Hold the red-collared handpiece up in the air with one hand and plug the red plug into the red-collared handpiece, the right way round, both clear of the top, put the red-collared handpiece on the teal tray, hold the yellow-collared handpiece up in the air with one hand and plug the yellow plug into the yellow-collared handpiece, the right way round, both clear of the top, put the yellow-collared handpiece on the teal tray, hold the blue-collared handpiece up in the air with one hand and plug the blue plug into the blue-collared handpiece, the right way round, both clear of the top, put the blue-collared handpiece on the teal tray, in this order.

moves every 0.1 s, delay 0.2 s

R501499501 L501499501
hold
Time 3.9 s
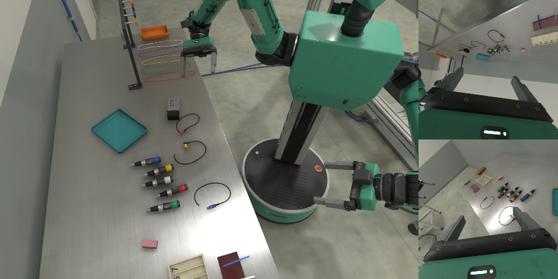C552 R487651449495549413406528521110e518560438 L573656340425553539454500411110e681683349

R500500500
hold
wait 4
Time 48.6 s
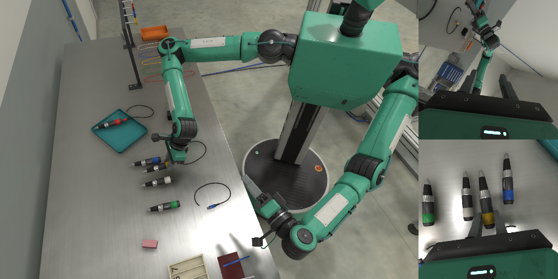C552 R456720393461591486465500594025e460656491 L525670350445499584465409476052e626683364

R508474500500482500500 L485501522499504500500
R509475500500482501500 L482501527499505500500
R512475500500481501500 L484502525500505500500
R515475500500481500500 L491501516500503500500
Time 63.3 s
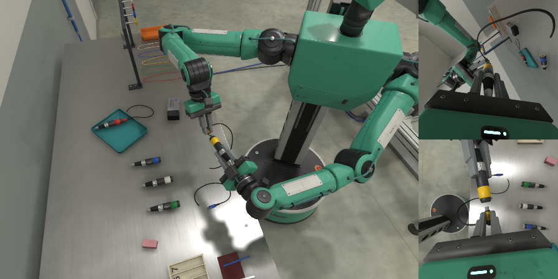C552 R497672396516594470412500452011e461646498 L507672379451501587439571465025e619681369

hold
hold
hold
hold
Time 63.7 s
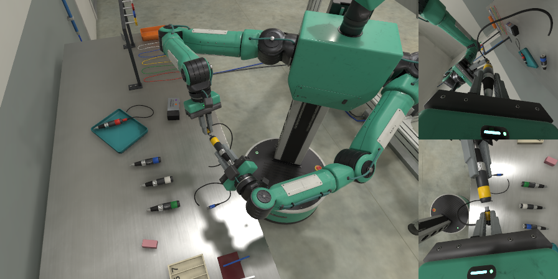C552 R497672396516594470413500452011e461646498 L507672379451501587439571465025e619681369

hold
R502499499
R503499497500499500500
R504499496
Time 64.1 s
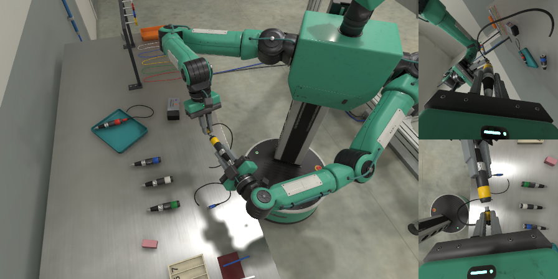C552 R497672396516594470412500452011e461646498 L507672379451501587439571465025e619681369

R504499496
R505499496
R505499495
R506499493
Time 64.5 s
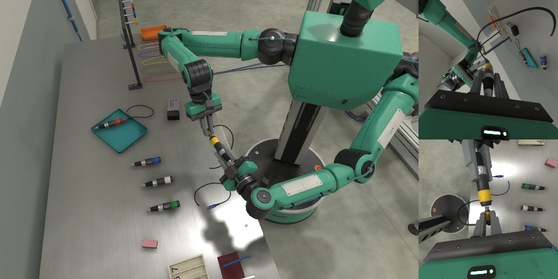C552 R498672395517594471413500451011e460647495 L507672379451501587439571465025e619681369

R507499492
R508499491499500499500
R507499492
R506499494
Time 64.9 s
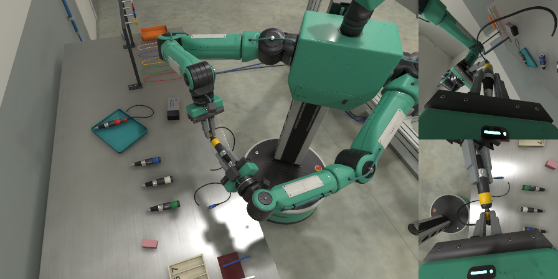C552 R499672392516595472413500451011e460649491 L508672377451501587439571465025e619681369

hold
R502499501
R500499504
R499499506
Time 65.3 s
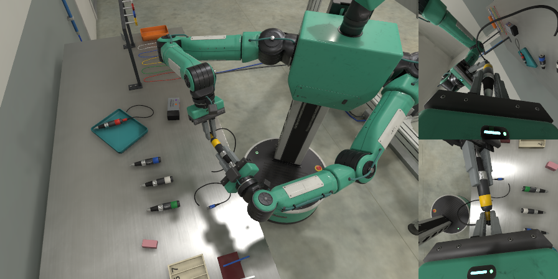C552 R500672391516594471413500451011e459651489 L508672377451501587439571465025e619681368

R499499506 L500498505
R500499504
hold
hold
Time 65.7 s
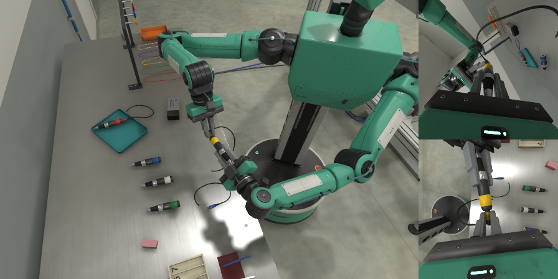C552 R499672393517594470413500451011e460649493 L507672379451501587439571465025e619681369

hold
hold
hold
hold
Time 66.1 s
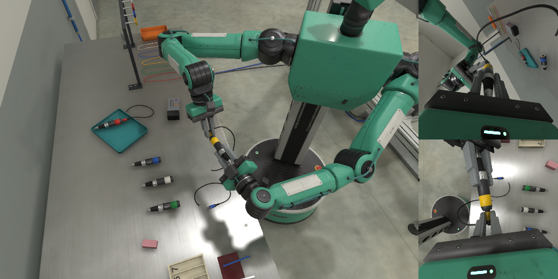C552 R499672393517594470413500451011e460648493 L507672379451501587439571465025e619681369

hold
hold
hold
hold
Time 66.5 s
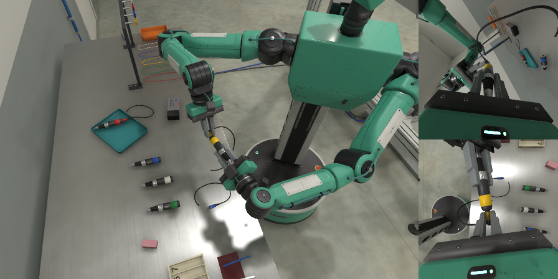C552 R499672393517594470413500451011e460648493 L507672379451501587439571465025e619681369

R501499502500500500523
hold
hold
hold
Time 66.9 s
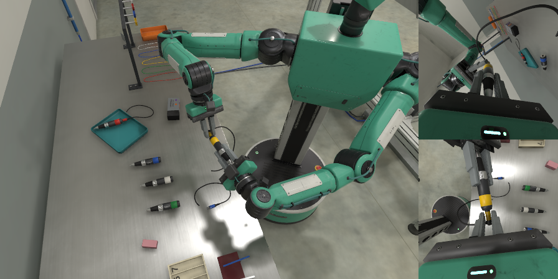C552 R499672393517594470413500451015e460648493 L507672379451501587439571465025e619681369

R502499499
R506499492498500499500
R511500484496500498500
R514501480495500498500e499507483
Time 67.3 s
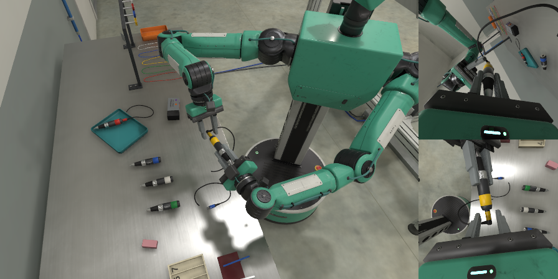C552 R499672392517594470413500451034e460648493 L507672379451501587439571465025e619681369

R513501481495500498500
R508499488496500498500
R504499497
hold
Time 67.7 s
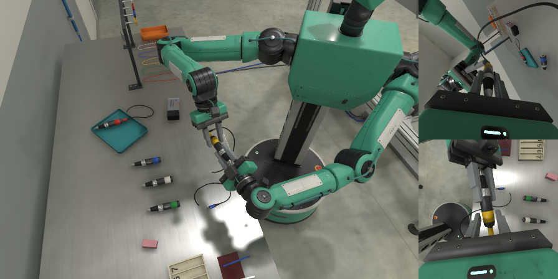C552 R503673385520591464413500451034e459651487 L507672379451501587439571465025e619681369

hold
hold
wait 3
R502499501500500501466
hold
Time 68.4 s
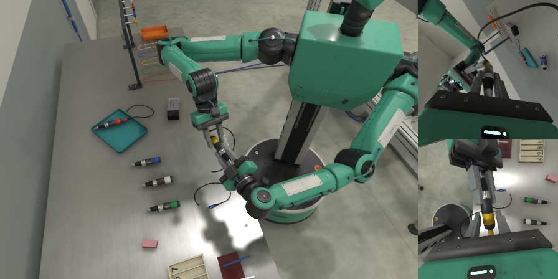C552 R504673384521590463413500451034e459652487 L507672379451501587439571465025e619681369

hold
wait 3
L502498501500500500527
hold
hold
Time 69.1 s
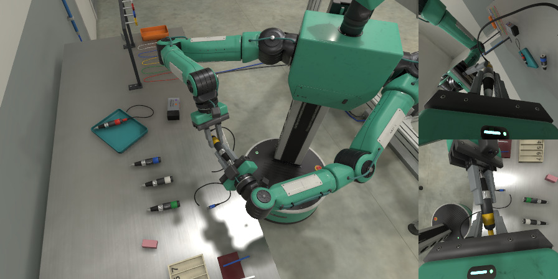C552 R504673384520591463413500451025e459652486 L507672379451501587439571465025e619681369

hold
R497498507 L504499497
R490498519500502500500 L509499488
R484498528500506500500 L515499479
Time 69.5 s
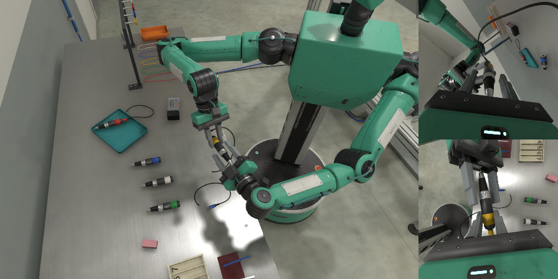C552 R504673384520591463413500451025e459652486 L507672379451501587439571465052e619681369

R481497531499512500500 L519498472
R478498529500517500500 L520498470
R476499526500518500500 L518499473
R473499524500518500500 L513499481496500507500
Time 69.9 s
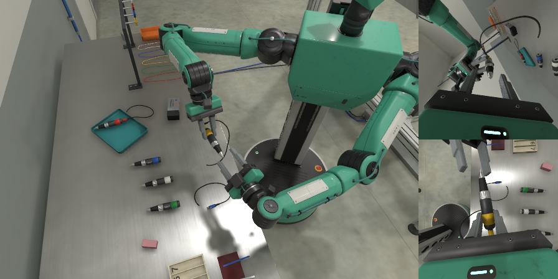C552 R497673394517590461408500460025e462643503 L512672370451501587439571465052e621679366

R470499523500519500500 L506499492488500522500
R469499522500519500500e515480528 L503499500481501533500
R469499520500518500500e513486523 L501499502479501536500
R469498519500518500500 L501499501479500537500
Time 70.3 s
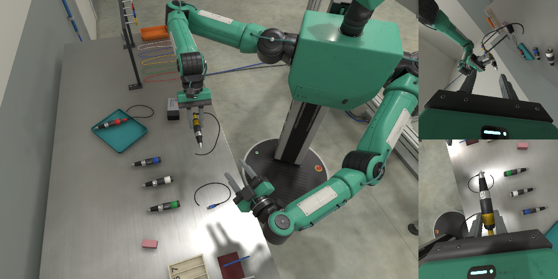C552 R485674404505591458401500487025e468630520 L517672361451500587429558460052e622676364

R469498519500519500500 L502499501479500537500
R469499520500519500500 L503499502479500537500
R469499521499518501500 L502498502479501537500
R469499521499518501500 L501499501479501537500e495495503
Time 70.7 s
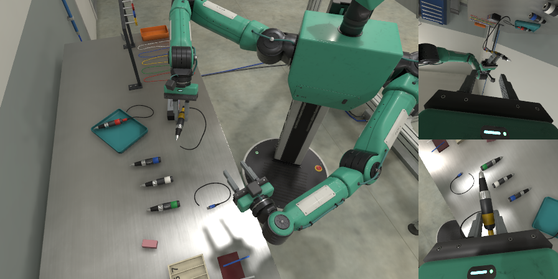C552 R473674412496591458401500511025e474623529 L516672361451501587413506451052e621678366

R469499521500518500500 L501498501479500537500
R468498520500519500500 L502499500479500537500
R469498520500519500500 L502499501479500537500
R469499521500518500500 L502499502483500530500
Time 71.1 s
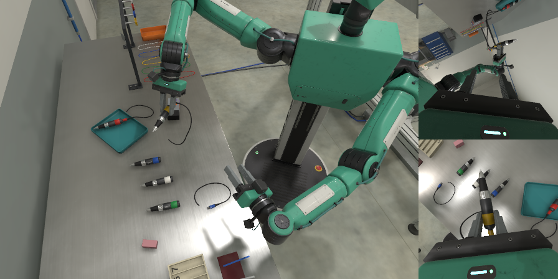C552 R457674422483591461409500541025e480617536 L516672362451501587431439462052e620678367

R469499522500518501500 L502499502491500516500
R470500521500518501500e502498501
R470502520500519500500
R470506518500519500500 L502498500
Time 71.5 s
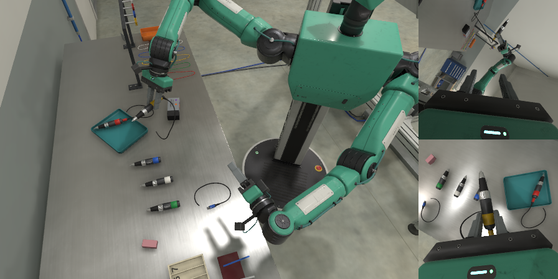C552 R442675431473591468424500565025e483613538 L516672362451500587463409480052e619679368

R471511516500518501500
R474517513500518501500
R478524509500518500500
R482532504500515500500
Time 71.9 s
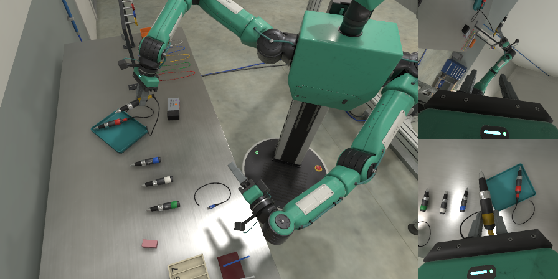C552 R429678439465591477445500584025e483612537 L517672361451500587463409480052e619679368

R486541499500509501500
R488546495
R488548494
R488546495
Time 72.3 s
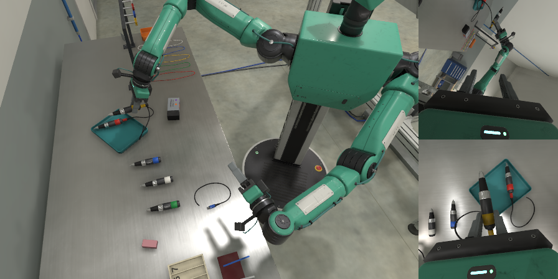C552 R420693441461591486465500594025e478616531 L517672361451500587463409480052e619679368

R490541496
R493529497
R498513499
hold
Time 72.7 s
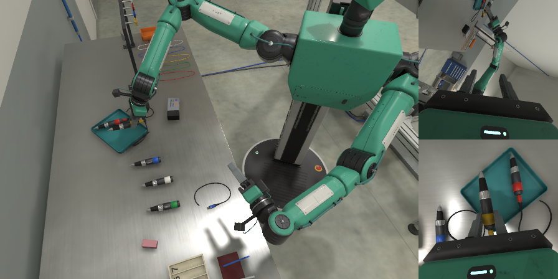C552 R414714438461591486465500594025e471623524 L516672361451500587463409480052e620679368

hold
hold
hold
hold
